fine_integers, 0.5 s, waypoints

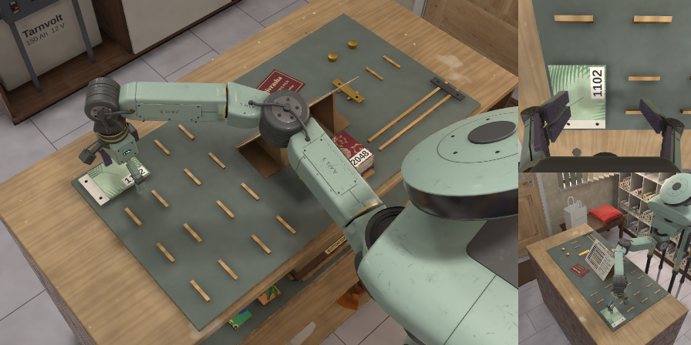R 837 158 65, -1 0 -100, -99 11 1, 108. Base. Camera 31 569 1198, 41 -44 -80, -74 -68 -1
83732,15806,6458,20944,-23290,-70,10756,0,0,0

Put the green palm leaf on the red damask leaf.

88855,18651,4666,21025,-23365,86,10757,6,0,0
